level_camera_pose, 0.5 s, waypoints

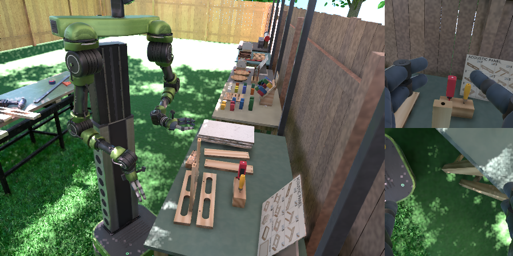R -240 959 1062, 31 94 -15, 48 -29 -82, 126, tips 0 -75 146, 12 74 147, -12 74 147. L 35 669 1327, 99 -2 -11, -11 -2 -99, 52, tips 0 35 145, 12 -34 146, -12 -34 146. Base. Camera 1867, 3 46 89, 100 -6 0
R440740516531594485548471418126t500500500i500500500m500500500 L509667582599498489489498401052t500500500i500500500m500500500 B500500500

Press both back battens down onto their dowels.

R440739516 L509667582600503494494495400031t500488500i500511500m500512500
